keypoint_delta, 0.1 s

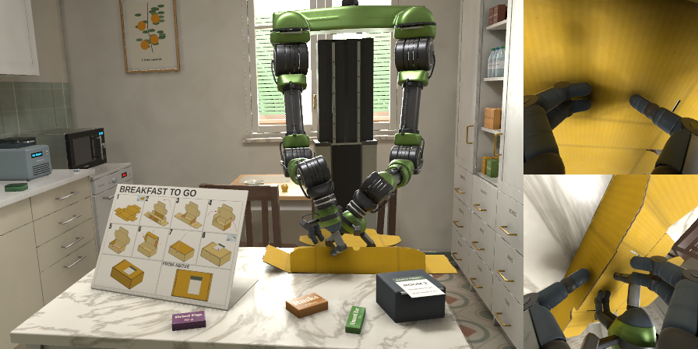R 166 457 1275, -2 93 37, -52 -33 79, 51, tips 0 -36 130, 12 32 131, -12 32 131. L 249 519 1339, -4 100 0, -100 -4 5, 48, tips 0 33 129, 12 -32 129, -12 -32 129. Base. Camera 1381, -1 18 98, 100 4 0

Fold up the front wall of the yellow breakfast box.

R495514528513495504514504494t500505498i500500500m500500500 L501511501495499501504500501t500501502i500499504m500500503 B500500500
